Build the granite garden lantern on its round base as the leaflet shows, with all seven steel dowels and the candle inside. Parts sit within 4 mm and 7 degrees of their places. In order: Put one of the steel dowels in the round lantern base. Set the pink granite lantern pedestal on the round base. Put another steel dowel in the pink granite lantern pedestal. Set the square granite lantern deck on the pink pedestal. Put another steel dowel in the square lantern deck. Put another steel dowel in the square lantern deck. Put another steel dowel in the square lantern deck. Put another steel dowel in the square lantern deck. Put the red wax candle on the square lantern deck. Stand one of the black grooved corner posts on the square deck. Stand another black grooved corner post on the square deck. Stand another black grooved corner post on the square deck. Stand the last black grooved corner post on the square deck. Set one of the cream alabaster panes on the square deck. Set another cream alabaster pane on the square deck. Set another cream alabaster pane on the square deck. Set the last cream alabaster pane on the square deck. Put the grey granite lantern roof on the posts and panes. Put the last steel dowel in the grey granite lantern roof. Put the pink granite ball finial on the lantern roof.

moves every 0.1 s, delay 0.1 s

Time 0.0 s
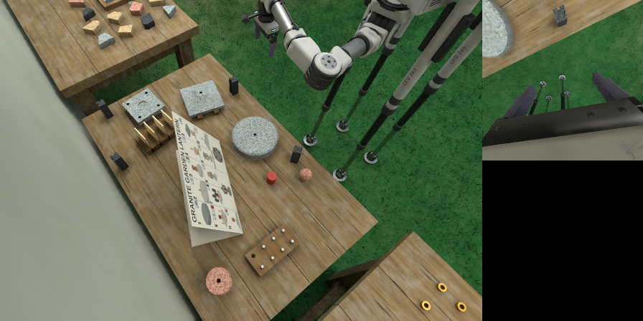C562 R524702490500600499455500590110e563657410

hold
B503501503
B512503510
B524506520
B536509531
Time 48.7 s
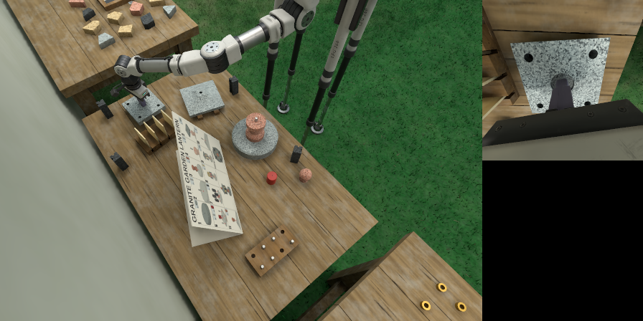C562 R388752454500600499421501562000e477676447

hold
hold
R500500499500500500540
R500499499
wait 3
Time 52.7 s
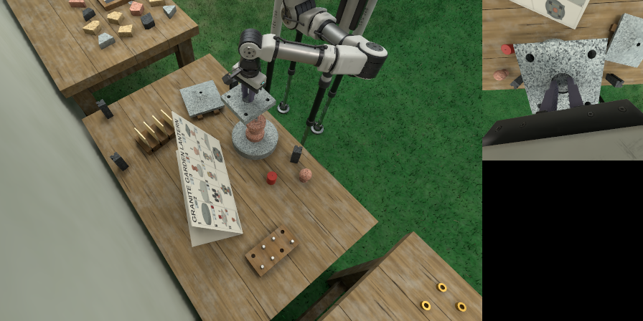C562 R511698414500600499426500567019e601653417

R518527494
R508518498
R502508500500501500500
R500502501
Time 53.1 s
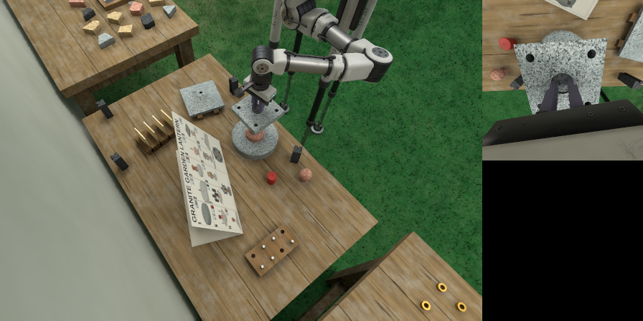C562 R516708412500600500426500568019e606659420

R500498500
hold
hold
hold
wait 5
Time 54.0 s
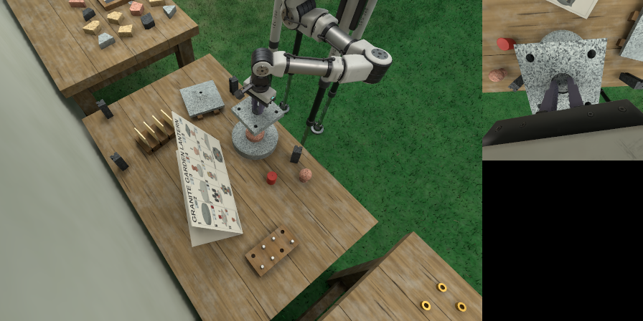C562 R515709412500600500427500568019e606660420

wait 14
R500496501
R499497500497500503500e503499503
R498499500495500505500
R499500500
R500500501499501502500
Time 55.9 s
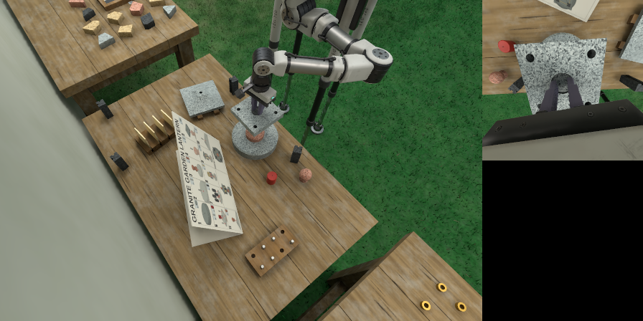C562 R515710412496600496427500568019e608661421

R500500500
R500500501500500500500
R500500501
R500500500
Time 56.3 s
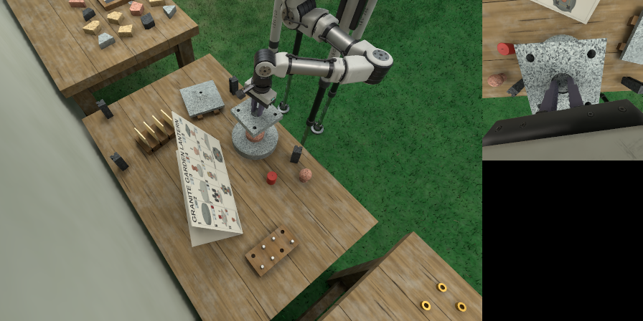C562 R515712412495600496427499568019e608663421

R501501500
R501501500
R501500501
R500500500
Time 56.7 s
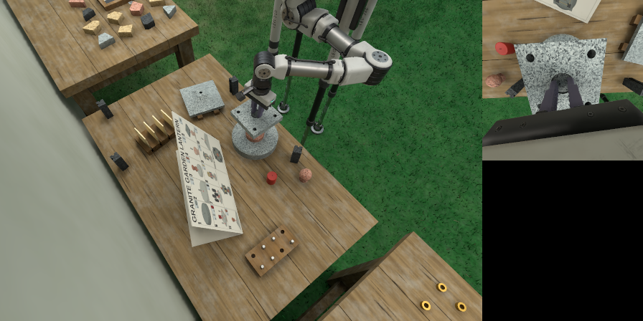C562 R515714412495600496427500568019e608664421

R500500500
R500502500
R500502500
hold
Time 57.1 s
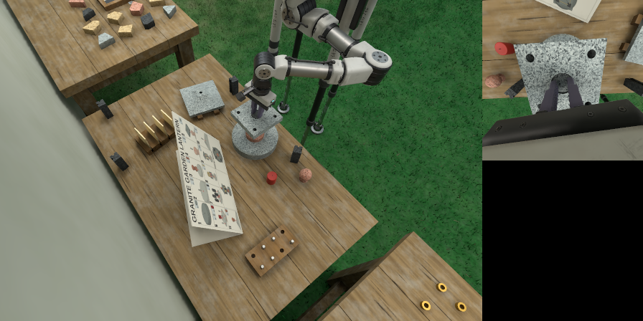C562 R515715412495600495427500568019e608664421

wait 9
R500502500501500500490
R500502500501500500490
R500502500501500500490
hold
hold
R500501500500500500503
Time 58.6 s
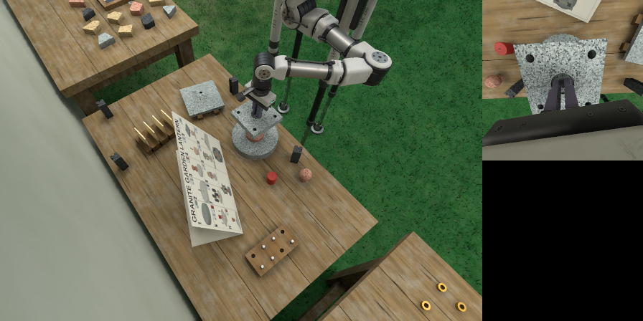C562 R515715412495600495427500568009e608665421

R500496500e501495500
R500490500e501491500
R500482500
R500475501
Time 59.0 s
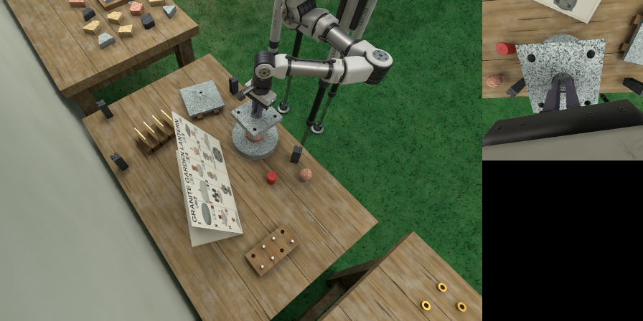C562 R515711412495600495427500568012e608662421

R500475501
R500479500
R500487500
hold
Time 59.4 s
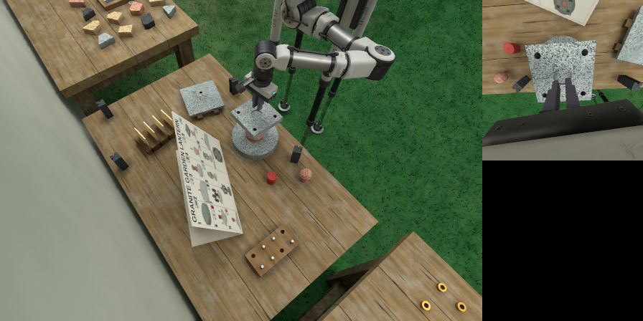C562 R515703412495600495427500568012e607658421

R500498500
hold
hold
hold
B501502501
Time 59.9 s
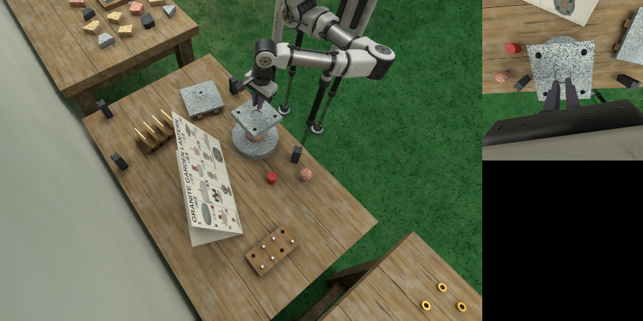C562 R515703412495600495427500568012e607658421

B503506503
B505511505
R501501499 B507517506
B509521508
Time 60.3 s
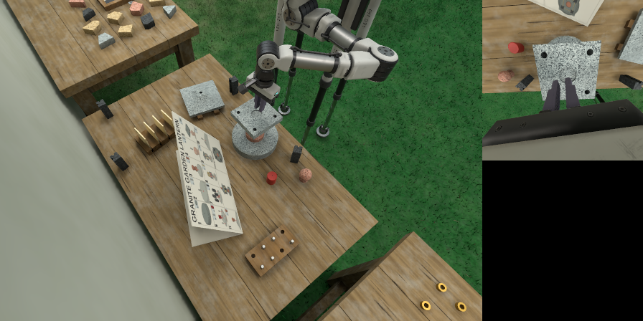C562 R518703407495600495426500568012e611658417

B511526510
B513529512
B514533514
B516536515
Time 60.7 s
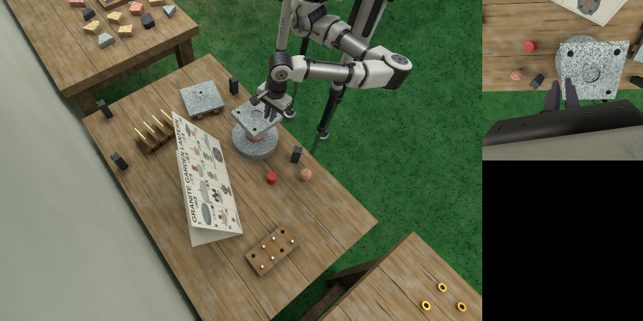C562 R528703394495600495424500565012e620658407

B517540516
B518543517
B519545518
B519546519
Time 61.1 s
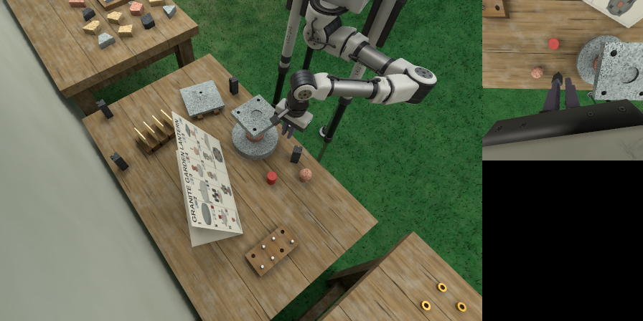C562 R544703376496600495421500562012e636658393

B520547519
B520547520
B520548520
B520548520
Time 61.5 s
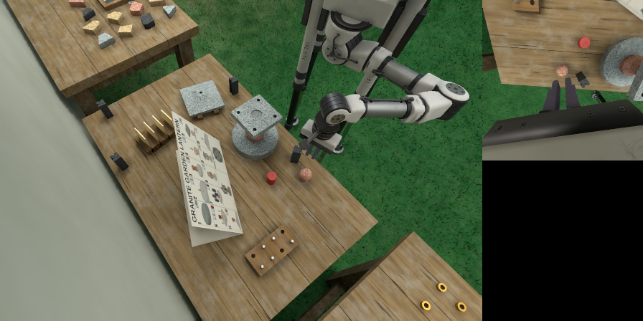C562 R563703355496600495418500557012e654658378

B520547519
B520545518
B518543517
B517541517
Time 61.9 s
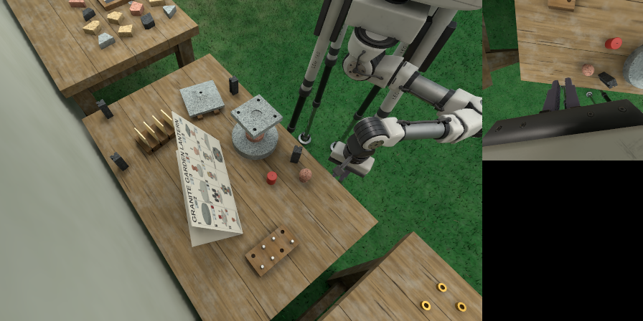C562 R583703337496600494415500553012e672658364

B516538516
B515535514
B514531512
B512527511
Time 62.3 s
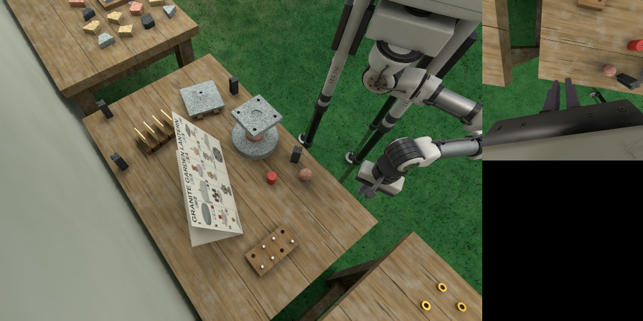C562 R598703323496600494413500549012e686658354

B510523510
B508519508
B506514506
B504509503
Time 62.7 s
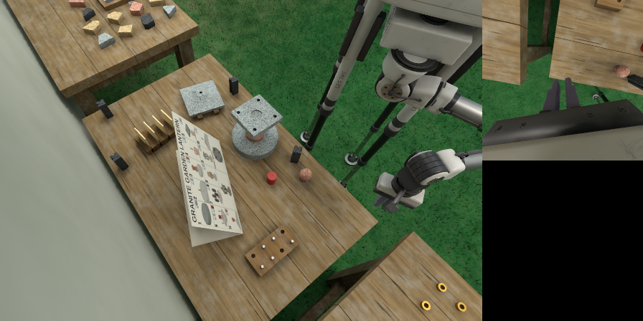C562 R608703316496600494412500547012e695658348

hold
hold
hold
R500490500500500500520
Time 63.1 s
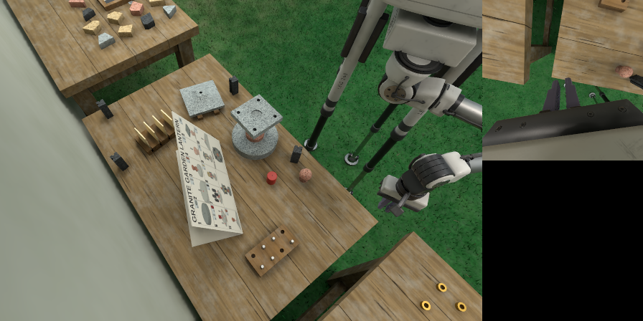C562 R608703315497600494412500547012e696658348

R498480500
R488472498
R476473496
R462490494501500499500
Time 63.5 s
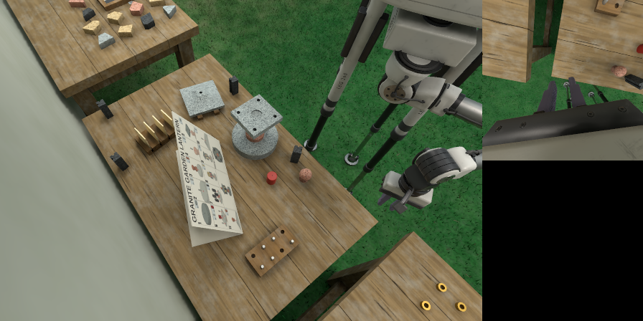C562 R604693314497600494412500547032e692653343

R454510492e463493465
R450524492502500499500e458500464
R450526492e457504467
R450527492501500500500e457508470
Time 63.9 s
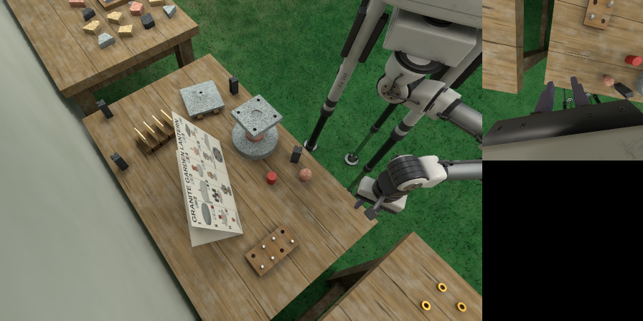C562 R585700311498600496412500547032e675652329

R450527492
R450527492501500500500
R450526492
R450527491501500500500
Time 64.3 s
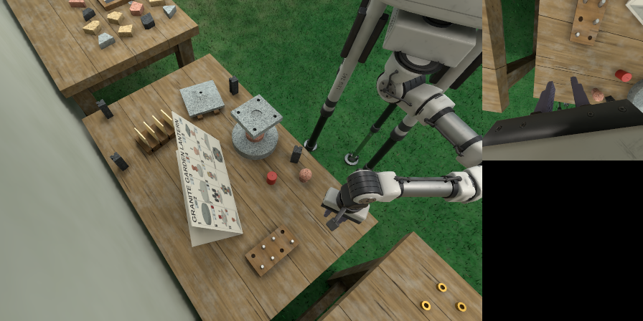C562 R565710308499600498412500547032e656656319

R450527492e452510485
R450527492501500500500
R451527492
R453530492501500500500
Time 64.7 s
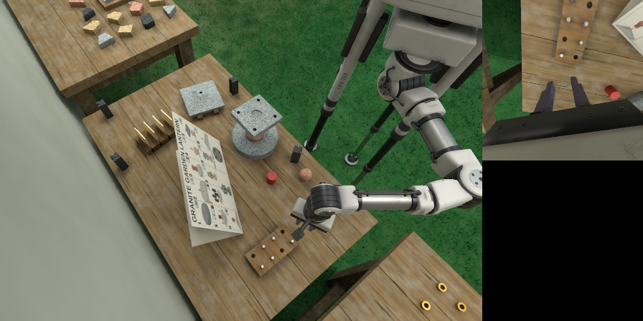C562 R545721305500600499412500547032e636661314

R456533492
R465539494500500500500e464520500
R476541496e473518501
R488535497
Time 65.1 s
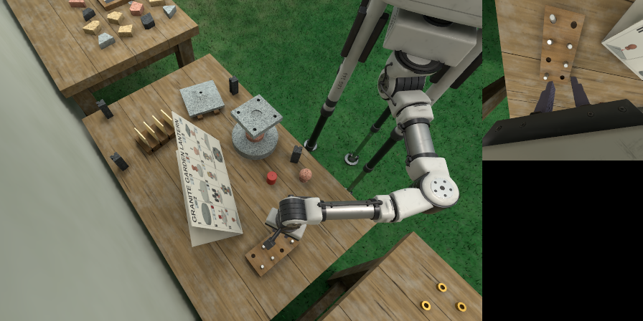C562 R531736303500600500412500547032e621668313

R496525498
R500512499
R500506501
R500503500
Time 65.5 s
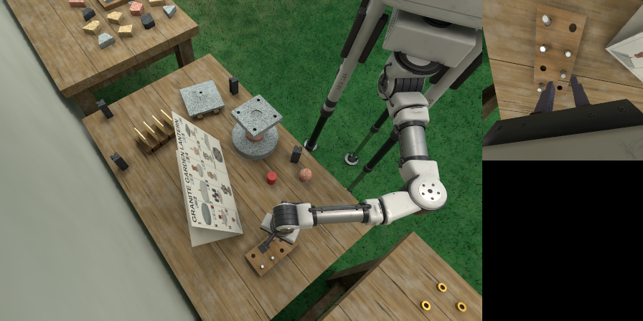C562 R530742302500600500412500547032e620672314

R500503500
hold
hold
hold
R499509499
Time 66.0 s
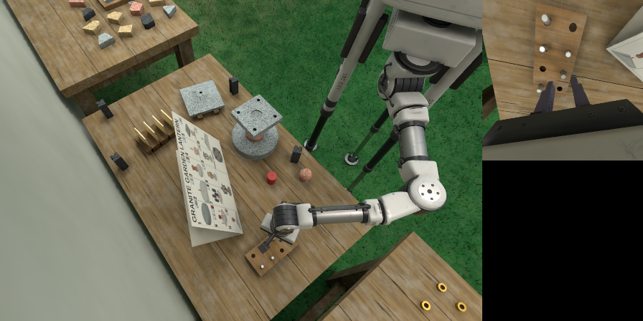C562 R530743303500600500412500547032e620672314

R498518499500500499500
R498522499
R499518499
R500513500
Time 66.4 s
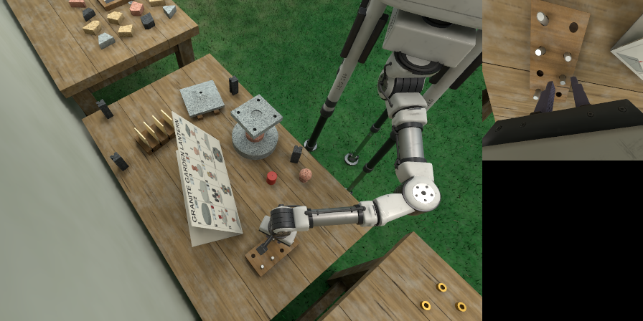C562 R529750302501600500412501547032e618676314

R500507500e500501501
R500503500e500498500
R500501500
hold
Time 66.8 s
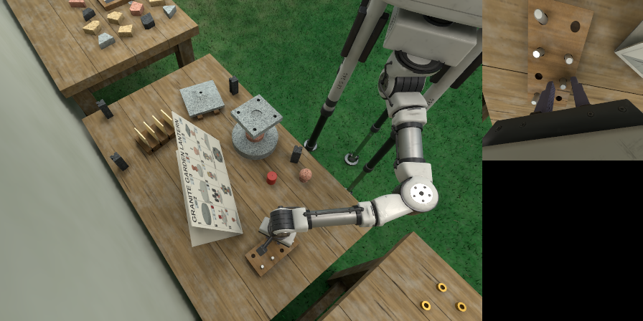C562 R530753302501600500412501547032e618677315

R500500500
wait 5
R500500499
hold
hold
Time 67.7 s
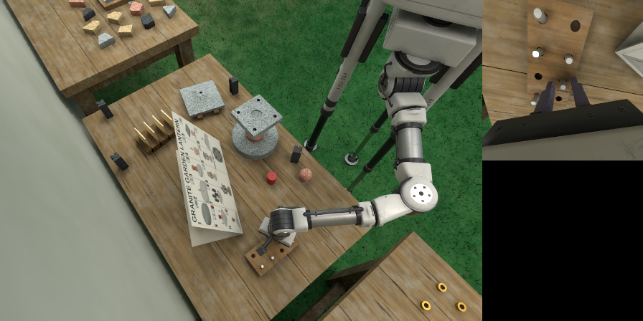C562 R530753302501600500412501547032e618677315

hold
R500500500500500500468
hold
hold
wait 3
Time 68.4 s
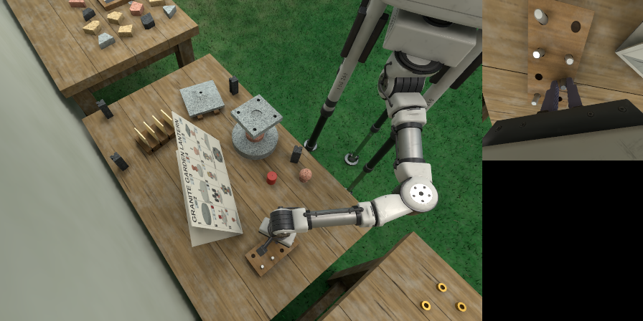C562 R529753302501600500412501547011e618677315

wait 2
R500495501
R501485501
R500471504
R499459509e502478497
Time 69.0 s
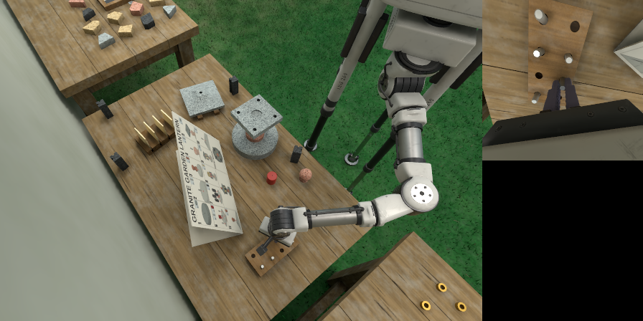C562 R530749302501600500412501547011e619674314

R496456520e501477498
R494459533e498478498
R492467544
R492472549
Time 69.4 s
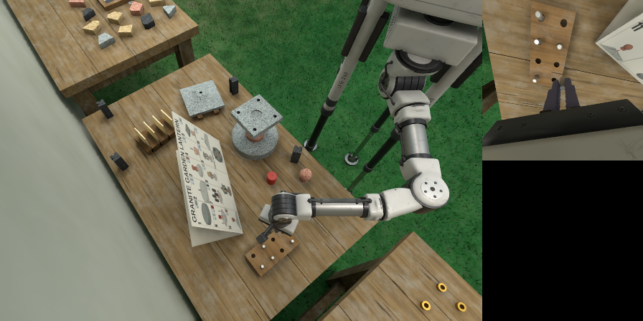C562 R528733312500600499412501547011e618666313

R491473551
R491476553e484487501
R490476553e481487502
R491476552
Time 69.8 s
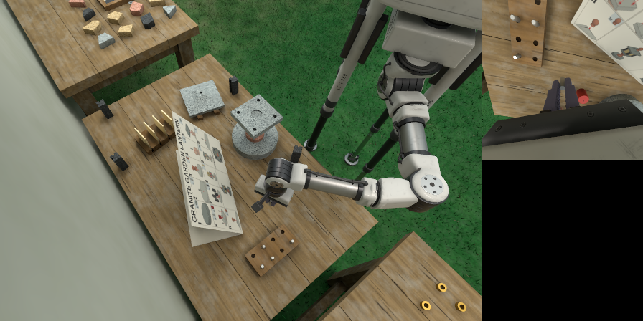C562 R524722332500600499412501547011e612661314

R491477552501500500500
R491476552e474486506
R491475552
R491475552
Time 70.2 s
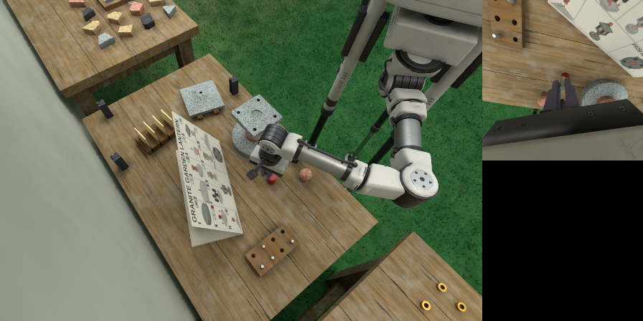C562 R521712353500600499412500547011e602656316

R490475552
R490476552
R491476552e465484516
R491477552e465484518
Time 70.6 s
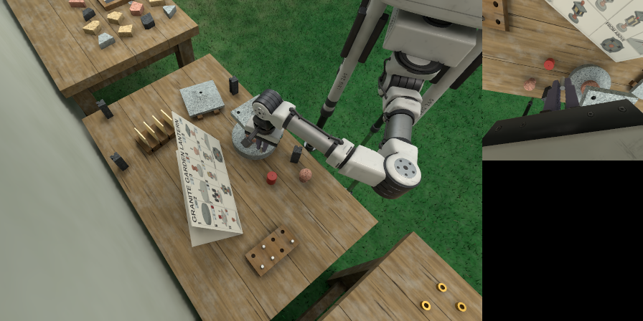C562 R517702374500600500412500547011e588651321

R491487549501501500500e466489519
R492504544e470498517
R494517531
R497520516
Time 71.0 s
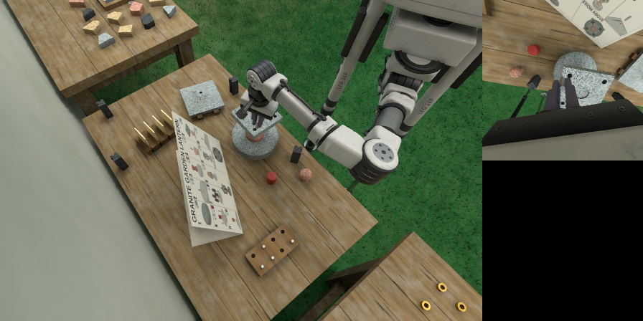C562 R514700393501600500412500548011e576649328

R499516505
R500510501
R500505500
hold
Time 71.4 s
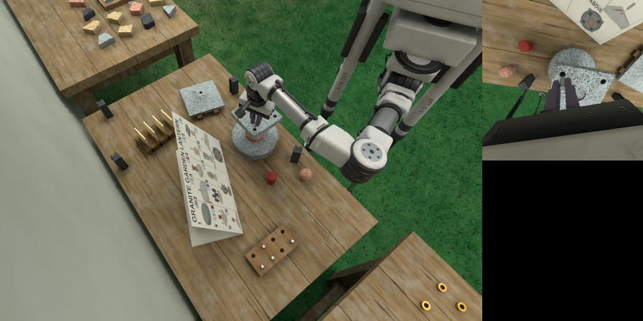C562 R513705395500600500412500548011e575651328

R500501500
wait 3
R500501500
R500503499
R500505499
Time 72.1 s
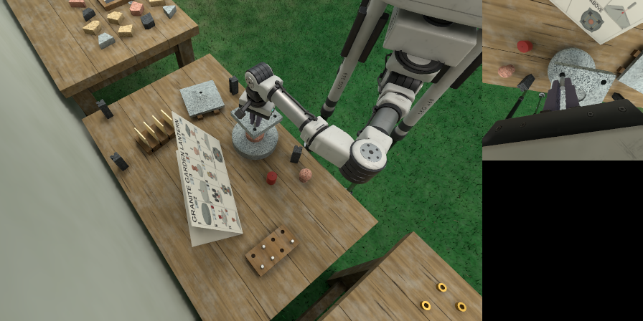C562 R513706395500600501412500548011e575652328

R500506499
R500506499
R500506499
R499506500
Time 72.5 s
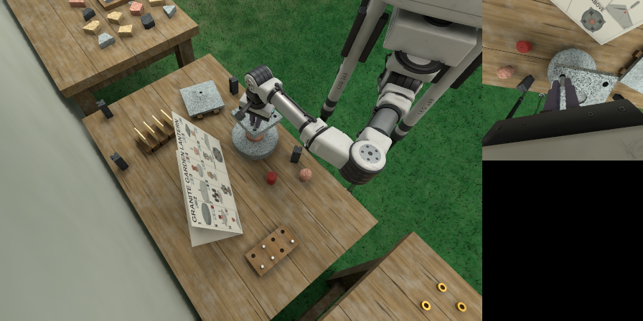C562 R513708395500600501412500548011e575653328

R499507500
R500506500
R500506500
R500506500
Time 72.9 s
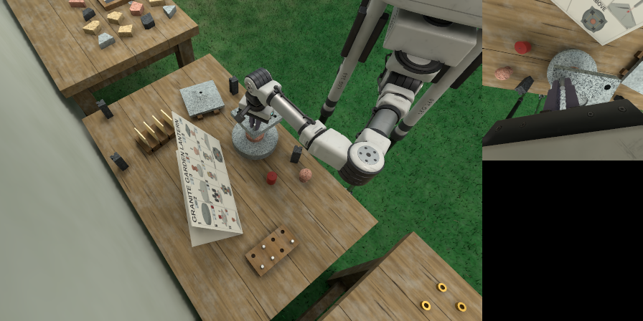C562 R513711395500600501412500548011e575654328

R500506500
R500506500
R500506500
R500505500
